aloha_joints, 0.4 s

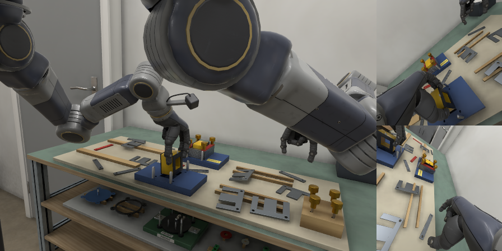R joints 42 69 -54 48 84 -84 -67, 609 -303 92, 0 0 -100, 44 90 0, 46, tips 15 5 124, 15 89 125, 6 44 74, -10 40 66, -21 39 60. L joints 11 48 -77 115 14 -110 74, 392 -10 89, -1 0 -100, -100 1 1, 49, tips 15 -11 125, 24 -75 126, 7 -75 126, -10 -43 56, -22 -42 51. Torso joints 560. Base. Camera -166 -335 329, 86 45 -23, 47 -88 4
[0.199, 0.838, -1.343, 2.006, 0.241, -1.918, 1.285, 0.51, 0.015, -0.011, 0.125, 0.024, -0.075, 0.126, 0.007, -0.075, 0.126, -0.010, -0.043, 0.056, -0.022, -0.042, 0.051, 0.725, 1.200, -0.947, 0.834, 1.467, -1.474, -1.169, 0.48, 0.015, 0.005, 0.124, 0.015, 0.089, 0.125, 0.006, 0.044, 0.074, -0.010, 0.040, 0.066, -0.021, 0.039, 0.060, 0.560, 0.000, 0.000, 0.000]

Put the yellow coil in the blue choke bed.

[0.222, 0.821, -1.368, 2.002, 0.229, -1.886, 1.271, 0.35, 0.016, -0.034, 0.121, 0.022, -0.063, 0.123, 0.006, -0.064, 0.122, -0.010, -0.043, 0.056, -0.021, -0.041, 0.052, 0.725, 1.199, -0.948, 0.835, 1.466, -1.474, -1.168, 0.48, 0.015, 0.005, 0.124, 0.015, 0.089, 0.125, 0.006, 0.044, 0.074, -0.010, 0.040, 0.066, -0.021, 0.040, 0.060, 0.560, 0.000, 0.000, 0.000]
